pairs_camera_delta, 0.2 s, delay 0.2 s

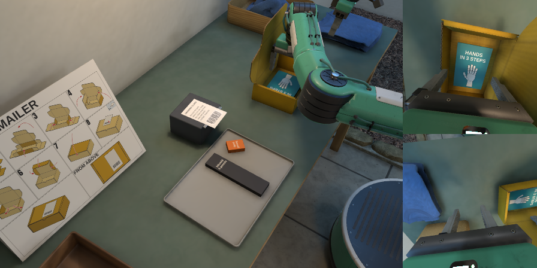R 468 -372 1291, -13 62 77, -50 63 -60, 50. L 290 -207 1224, -2 67 74, -86 -39 34, 107. Base. Camera 838, 1 -67 -74

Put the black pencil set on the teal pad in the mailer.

R: position x=+0 y=+0 z=+0 rotation rx=+0.1 ry=+0.0 rz=+0.0 | L: position x=-17 y=+37 z=-68 rotation rx=+0.0 ry=-1.6 rz=-1.6 grip=-13 | base forward=+0 left=+0 turn_left=+0.0
